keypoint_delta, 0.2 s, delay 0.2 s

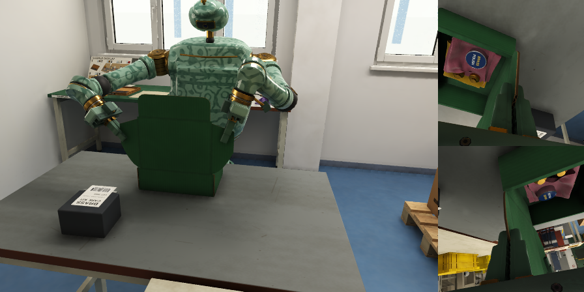R -301 334 990, 69 67 -27, 36 0 93, 2. L 24 313 932, -35 94 -1, 1 0 -100, 2. Base. Camera 1296, 1 34 94, 100 -2 0

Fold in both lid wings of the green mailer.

R522501539471499460477499447 L495500524510501482499500472 B500500500
